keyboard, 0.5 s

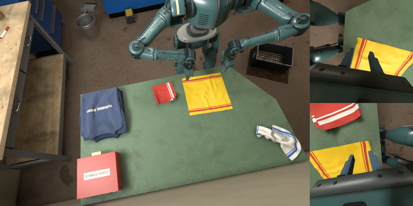R 140 944 589, 0 100 2, -17 -2 99, 41. L 390 943 640, 0 100 2, 17 2 -99, 42. Base. Camera 1843, -7 92 38, 100 8 0

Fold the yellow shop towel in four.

R> d14 r13 s92 k1 L> d27 r14 s90 k1
